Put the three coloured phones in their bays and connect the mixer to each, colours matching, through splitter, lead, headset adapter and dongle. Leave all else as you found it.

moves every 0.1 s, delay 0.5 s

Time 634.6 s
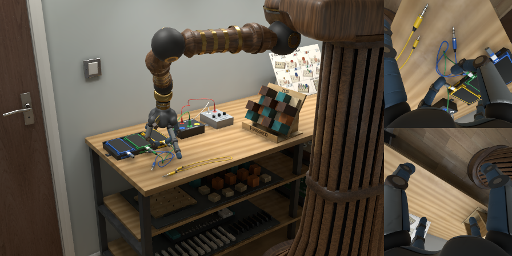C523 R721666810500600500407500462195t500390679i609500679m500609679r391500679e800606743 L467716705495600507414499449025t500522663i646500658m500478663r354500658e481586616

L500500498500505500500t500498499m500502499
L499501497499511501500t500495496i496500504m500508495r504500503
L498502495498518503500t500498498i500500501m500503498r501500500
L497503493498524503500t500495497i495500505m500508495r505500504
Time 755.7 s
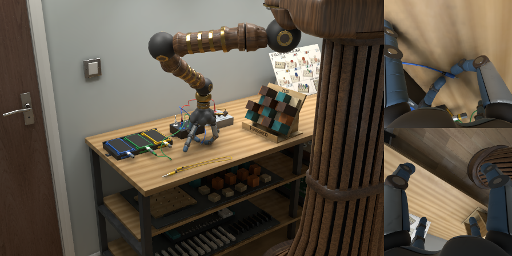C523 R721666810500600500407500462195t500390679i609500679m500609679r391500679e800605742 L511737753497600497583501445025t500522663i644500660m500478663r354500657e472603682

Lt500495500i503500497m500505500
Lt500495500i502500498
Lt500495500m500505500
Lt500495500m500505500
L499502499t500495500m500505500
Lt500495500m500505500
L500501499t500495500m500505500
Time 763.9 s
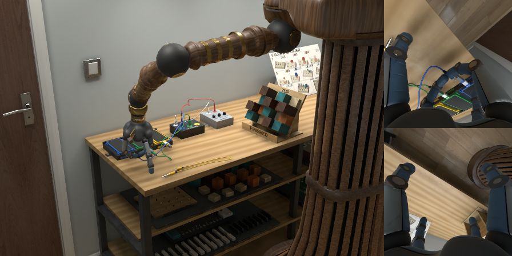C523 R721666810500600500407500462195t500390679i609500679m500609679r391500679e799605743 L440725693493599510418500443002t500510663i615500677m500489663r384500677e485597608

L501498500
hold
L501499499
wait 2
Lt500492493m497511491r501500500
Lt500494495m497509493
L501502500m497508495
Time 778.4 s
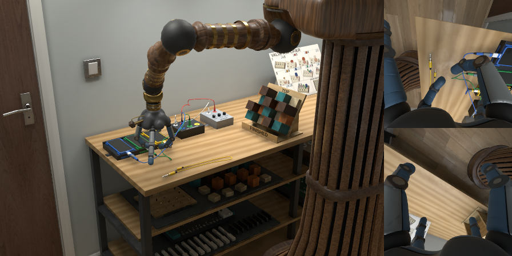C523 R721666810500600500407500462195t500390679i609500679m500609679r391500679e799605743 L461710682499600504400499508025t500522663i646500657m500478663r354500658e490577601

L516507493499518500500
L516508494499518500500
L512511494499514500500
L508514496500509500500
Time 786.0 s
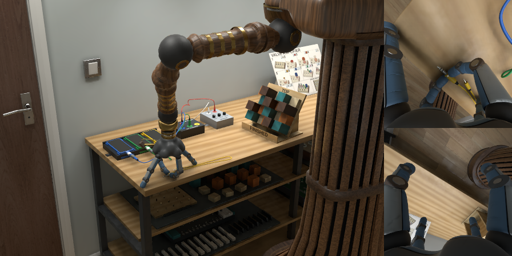C523 R721666810500600500407500462195t500390679i609500679m500609679r391500679e799605743 L475737673500600500433500574007t500513662i638500664m500487661r360500662e487590604

L501495500
L501490500i492500505m500506496r508500506
L502485501i492500505r508500505
L503479503i492500505r508500505
L505475505500499500500i492500505r508500505
L510476510501495500500i492500504r508500505
L515481516502490499500
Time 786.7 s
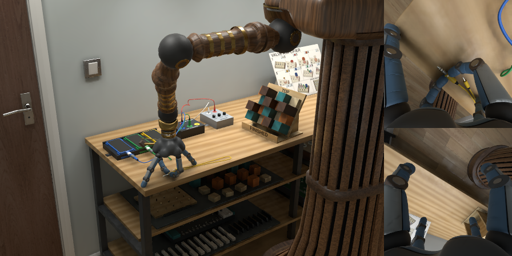C523 R721666810500600500407500462195t500390679i609500679m500609679r391500679e799605743 L475736673500600500433500574007t500513662i634500667m500487661r364500666e487589604

L520484520501486499500
L523486524502484499500i496500501
L524487526502482499500e493499511
L524488525502482499500e491496514
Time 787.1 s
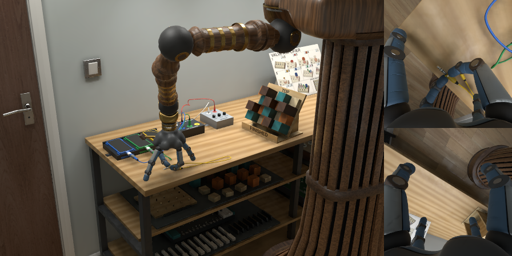C523 R721666810500600500407500462195t500390679i609500679m500609679r391500679e799605743 L476728674500600500432500573007t500513662i624500673m500487661r373500672e488582604

L525488525502482499500e494504508
L525487525503482498500
L524486525503482498500
L524487525502482499500
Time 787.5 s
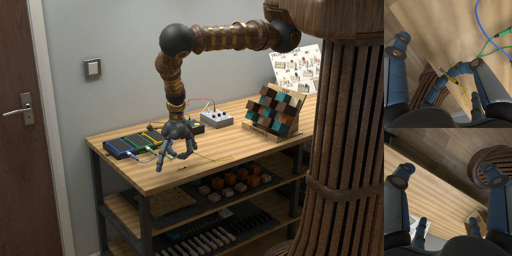C523 R721666810500600500407500462195t500390679i609500679m500609679r391500679e799605743 L485720683500600502419499558007t500513662i618500676m500487661r379500675e488581603

L524489526502482499500
L523491527502482499500
L521494528502482500500
L520498529501482500500
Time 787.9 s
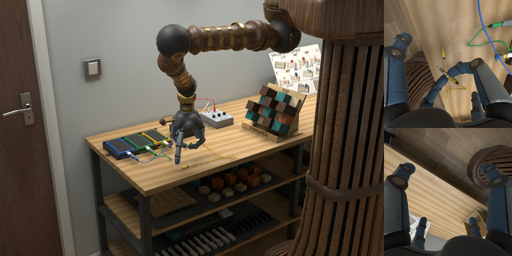C523 R721666811500600500407500462195t500390679i609500679m500609679r391500679e799605743 L495714695501600505406499533007t500513662i615500677m500487661r379500675e485583607

L519500529501482500500
L519499529502482501500
L520499529502482501500
L520498529502482500500
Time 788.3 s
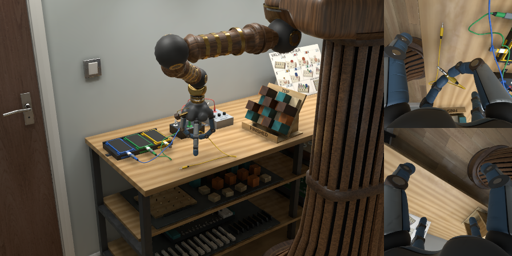C523 R721666810500600500407500462195t500390679i609500679m500609679r391500679e799605743 L506709707500600508400500505007t500513662i615500677m500487661r379500675e483592611

L519499529501482500500
L519499529501482501500
L519499529501482501500
L518499529502483501500
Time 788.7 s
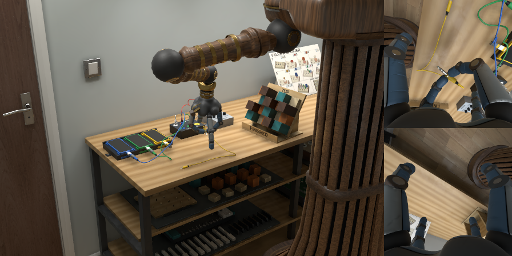C523 R721666810500600500407500462195t500390679i609500679m500609679r391500679e799605743 L514709720497599510403499477007t500513662i615500677m500487661r379500675e479606621

L516500530502483501500
L512502531501484500500
L506504534501485500500
L501506536501486501500
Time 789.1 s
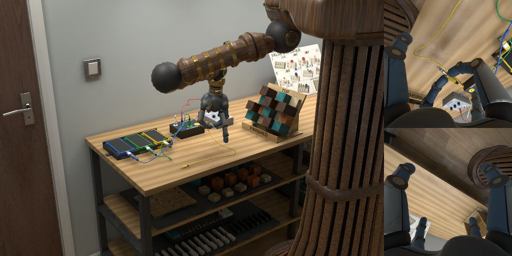C523 R721666810500600500407500462195t500390679i609500679m500609679r391500679e800605743 L523708733494599510413499450007t500513662i615500677m500487661r379500675e477621637

L499507536501487501500
L499507536501487500500
L498506535501487501500
L497506534501488501500
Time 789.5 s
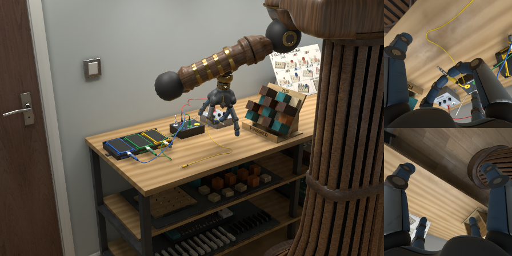C523 R721666810500600500407500462195t500390679i609500679m500609679r391500679e800605742 L530708747490599509429500429007t500513662i615500677m500487661r379500675e479634654

L494508527501491501500
L489509519501495501500
L485509511
L483509507
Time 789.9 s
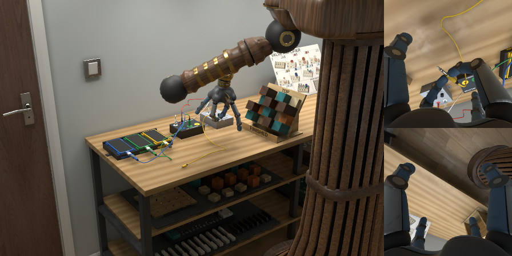C523 R721666811500600500407500462195t500390679i609500679m500609679r391500679e800605742 L530712764488599507446500416007t500513662i615500677m500487661r379500675e483642671

L482510506501500500500
L483510506
L488510504
L492510502
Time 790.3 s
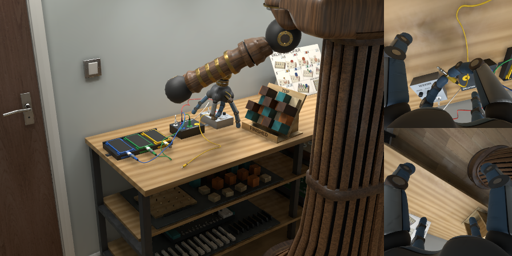C523 R721666811500600500407500462195t500390679i609500679m500609679r391500679e800605742 L527715777486599505459499409007t500513662i615500677m500487661r379500675e486646682

L494510501
L495509500
L498505500
L499501499
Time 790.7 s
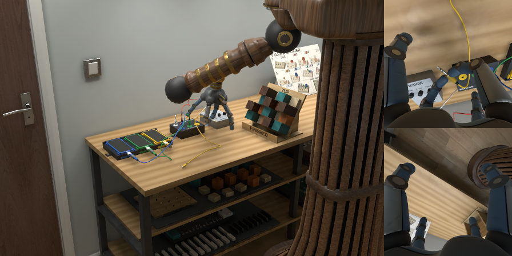C523 R721666810500600500407500462195t500390679i609500679m500609679r391500679e800605742 L520720780486599505459499409007t500513662i615500677m500487661r379500675e486646682

hold
L500500499
hold
hold
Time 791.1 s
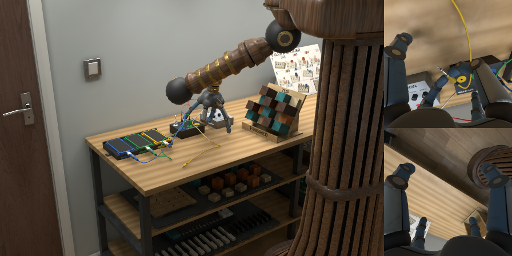C523 R721666810500600500407500462195t500390679i609500679m500609679r391500679e800605742 L517725781486599505459499409007t500513662i615500677m500487661r379500675e487647681

hold
hold
hold
L499499498
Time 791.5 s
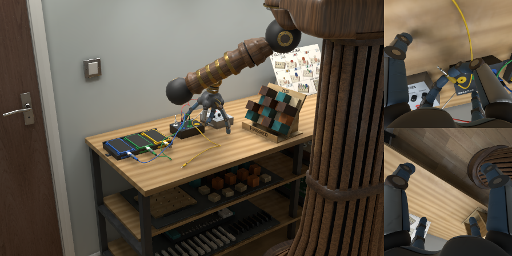C523 R721666810500600500407500462195t500390679i609500679m500609679r391500679e800605742 L517725781486599506459500409007t500513662i615500677m500487661r379500675e487648681

hold
hold
hold
Lt500497498m500505498
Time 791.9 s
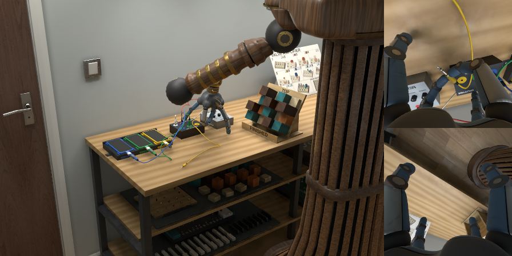C523 R721666810500600500407500462195t500390679i609500679m500609679r391500679e800605742 L517725781486599506459500409007t500513662i615500677m500487661r379500675e487648681

Li501500500m500504498
Lt500498498i503500499m500503498r499500499
Lt500498499i505500498r498500498
Li506500497r497500498
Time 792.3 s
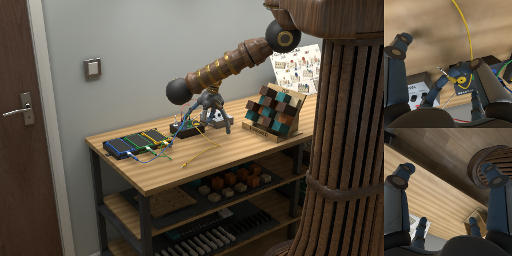C523 R721666810500600500407500462195t500390679i609500679m500609679r391500679e800605742 L517725781486599506459500409007t500513662i615500677m500487661r379500675e487648681

Li507500497m501502499r497500498
Lt500498499i506500497r496500498
Li506500497r496500497
Lr495500497
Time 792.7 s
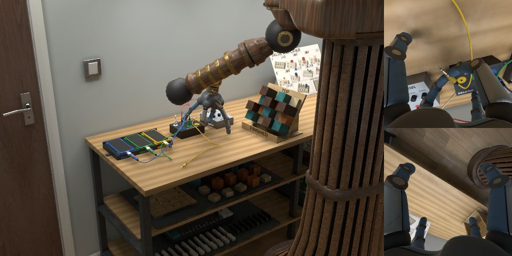C523 R721666810500600500407500462195t500390679i609500679m500609679r391500679e800605742 L517725781486599506459500409007t500513662i616500676m500487662r379500675e487648681

L500500499t500499499i504500498
L500502499i504500498m500502499r496500498
L500503499i504500497r496500498
L500503499i504500497r496500497
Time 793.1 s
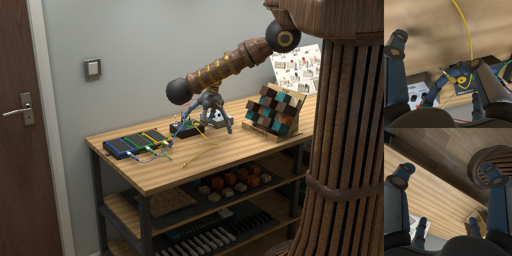C523 R721666810500600500407500462195t500390679i609500679m500609679r391500679e800605742 L517725781486599506459500409008t500514663i624500673m500486662r376500673e487648681

L500503499r497500498
L499503499i503500498r497500498
L499503500i503500498
L499504500r498500499
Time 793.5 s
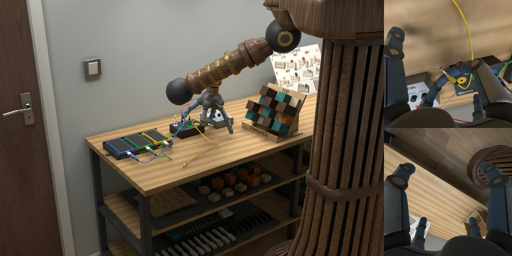C523 R721666810500600500407500462195t500390679i609500679m500609679r391500679e800605742 L517726781486599506459500409008t500514663i629500670m501486662r371500670e487648681

L499504499r499500499
L498503499i501500499m499502499r499500499e499498501
L498503500i501500499
L497502500
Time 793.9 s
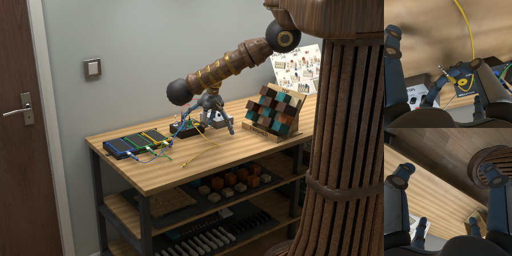C523 R721666810500600500407500462195t500390679i609500679m500609679r391500679e800605742 L517727781486599506459500409008t500514663i633500668m501486662r366500667e487649681

L497502500
L497501500
hold
hold
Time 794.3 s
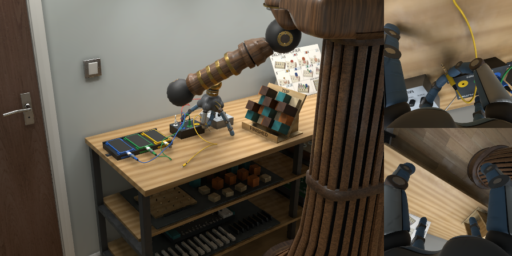C523 R721666810500600500407500462195t500390679i609500679m500609679r391500679e800605742 L517729782486599506459499409008t500514662i635500666m501486662r365500666e487649681

hold
hold
hold
hold
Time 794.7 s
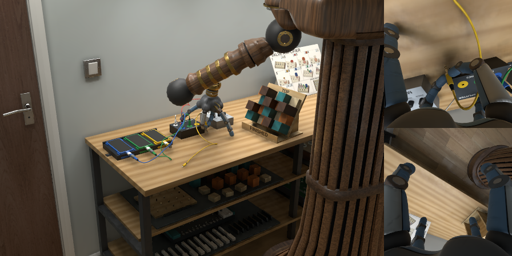C523 R721666810500600500407500462195t500390679i609500679m500609679r391500679e800605742 L516730782486599506459500409008t500514662i636500665m501486663r364500666e487649681

hold
hold
hold
hold
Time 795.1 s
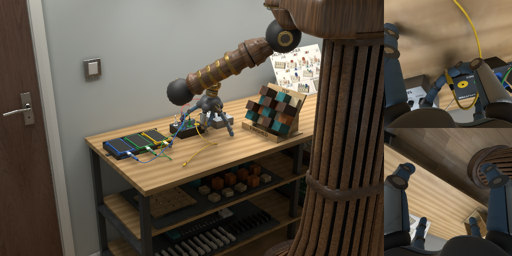C523 R721666810500600500407500462195t500390679i609500679m500609679r391500679e800605742 L516730782486599506459500409008t500514662i636500665m501486663r364500666e487649681

hold
hold
hold
hold
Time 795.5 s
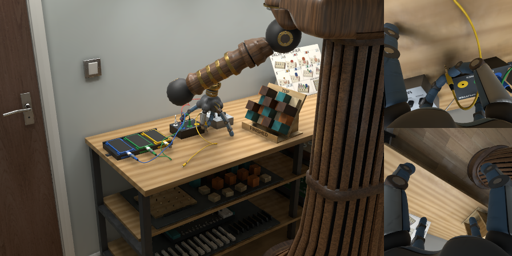C523 R721666810500600500407500462195t500390679i609500679m500609679r391500679e800605742 L516730782486599506459500409008t500514662i636500665m501486663r364500666e487649681

hold
hold
L498500499
L497500499
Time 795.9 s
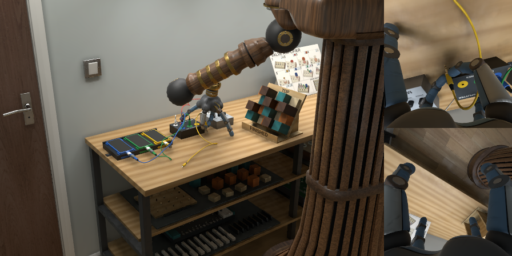C523 R721666810500600500407500462195t500390679i609500679m500609679r391500679e800605742 L516730782486599506459500409008t500514662i636500665m501486663r364500666e487649681

hold
hold
hold
hold
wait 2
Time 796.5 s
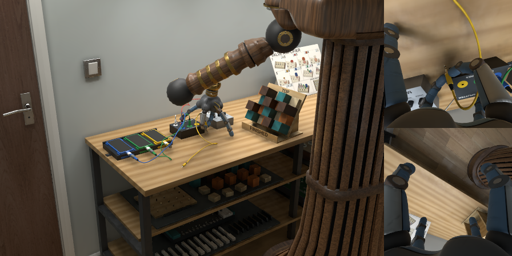C523 R721666810500600500407500462195t500390679i609500679m500609679r391500679e800605742 L516730782486599506459500409009t500514662i636500665m502486663r364500666e487649681

Lt500498499i501500499m497505496r499500499
L500500498t500493495i499500501m497513490r501500501
L501499498t500487490i495500504m497522481r505500503
L502498498t500484486i493500505m498526475r508500505
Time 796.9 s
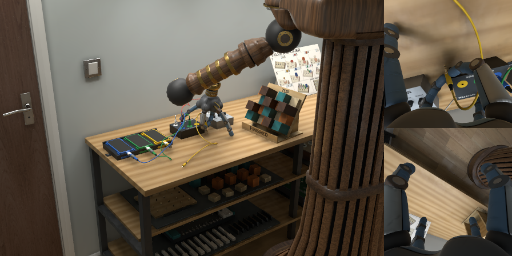C523 R721666810500600500407500462195t500390679i609500679m500609679r391500679e800605742 L516730782486599506459500409009t500514662i636500665m502486663r364500666e487649681

L502494497i492500505m499525477r508500505
L502490497t500484487i492500505r508500505
L502487498i492500505r508500505
L502486499i491500505m499526477r509500505
L500485499500499502500r508500504
